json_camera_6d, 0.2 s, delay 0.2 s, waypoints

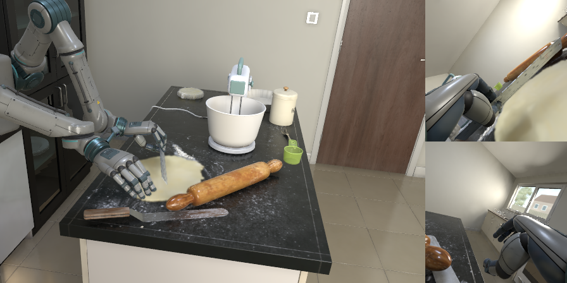R -167 116 944, 52 83 20, 59 -18 -79, 48, tips 15 16 122, 21 79 123, 5 79 123, -13 80 119, -28 81 107. L -170 27 1281, 55 72 42, -83 50 25, 0, tips 16 -46 118, 20 -56 121, 5 -55 121, -13 -54 119, -27 -54 107. Camera 616, 8 -91 -41
{"right": {"position": [-0.167, 0.116, 0.944], "rotation": [0.618, -0.524, 0.586, 0.592, -0.180, -0.786], "gripper": 0.048, "thumb": [0.015, 0.016, 0.122], "index": [0.021, 0.079, 0.123], "middle": [0.005, 0.079, 0.123], "ring": [-0.013, 0.080, 0.119], "little": [-0.028, 0.081, 0.107]}, "left": {"position": [-0.170, 0.027, 1.281], "rotation": [0.028, 0.483, -0.875, -0.833, 0.496, 0.247], "gripper": 0.000, "thumb": [0.016, -0.046, 0.118], "index": [0.020, -0.056, 0.121], "middle": [0.005, -0.055, 0.121], "ring": [-0.013, -0.054, 0.119], "little": [-0.027, -0.054, 0.107]}}

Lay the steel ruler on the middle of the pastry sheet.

{"right": {"position": [-0.168, 0.116, 0.944], "rotation": [0.616, -0.523, 0.589, 0.598, -0.177, -0.782], "gripper": 0.048, "thumb": [0.015, 0.016, 0.121], "index": [0.023, 0.080, 0.122], "middle": [0.005, 0.079, 0.123], "ring": [-0.013, 0.080, 0.119], "little": [-0.028, 0.081, 0.107]}, "left": {"position": [-0.154, 0.061, 1.268], "rotation": [-0.095, 0.475, -0.875, -0.824, 0.455, 0.337], "gripper": 0.000, "thumb": [0.021, -0.074, 0.098], "index": [0.020, -0.035, 0.112], "middle": [0.004, -0.047, 0.117], "ring": [-0.013, -0.052, 0.119], "little": [-0.027, -0.054, 0.107]}}
